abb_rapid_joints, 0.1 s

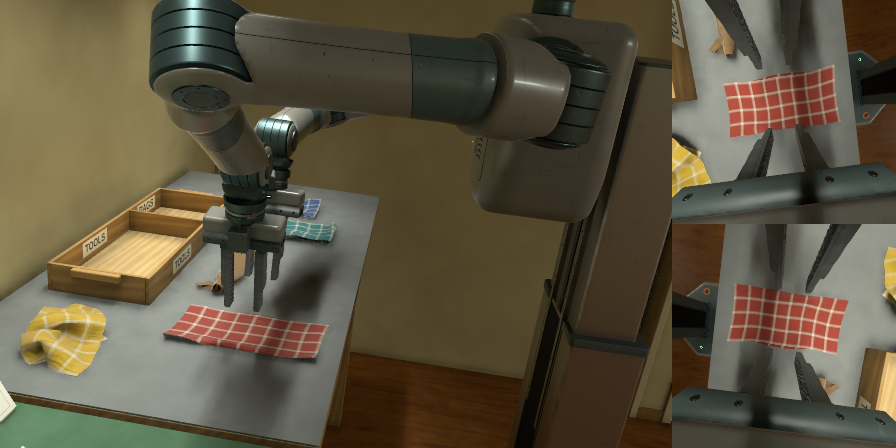R joints 69 28 -91 115 69 -80 -3, 490 -41 96, 0 14 -99, 100 -1 0, 40. L joints 96 27 -127 117 77 -50 2, 490 92 97, 0 -14 -99, -100 0 0, 40. Torso joints 804. Base. Camera 253 1049 604, 9 -94 -34, -99 -13 10
T_ROB_R: MoveAbsJ [68.7,28.0,-90.6,114.6,68.6,-80.1,-2.7], vmax, fine, tool0;
T_ROB_R: g_MoveTo 40.2;
T_ROB_L: MoveAbsJ [95.9,26.9,-126.6,117.4,77.3,-49.5,2.4], vmax, fine, tool0;
T_ROB_L: g_MoveTo 40.3;
Set_torso [804.3];
Set_base [0.0,0.0,0.0];

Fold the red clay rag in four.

T_ROB_R: MoveAbsJ [65.8,28.1,-91.9,112.5,65.6,-75.5,-4.2], vmax, fine, tool0;
T_ROB_L: MoveAbsJ [91.6,25.5,-125.7,114.4,74.9,-51.8,2.8], vmax, fine, tool0;
Set_torso [800.7];
Set_base [0.0,0.1,0.0];
